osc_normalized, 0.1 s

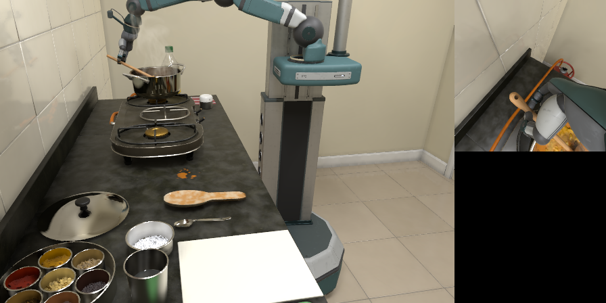R -71 -740 1064, 54 -26 -80, -84 -18 -51, 1, tips 17 34 106, 19 56 108, 6 45 63. Base. Camera 1446 -395 1343, -91 6 -41, 7 100 0

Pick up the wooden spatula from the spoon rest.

[-0.004, -0.003, -0.006, 0.000, -0.002, -0.006, 0.99, 0.000, 0.000, 0.000, 0.000, 0.000, 0.000, 0.000, 0.000, 0.000, 0.000, 0.000, 0.000]
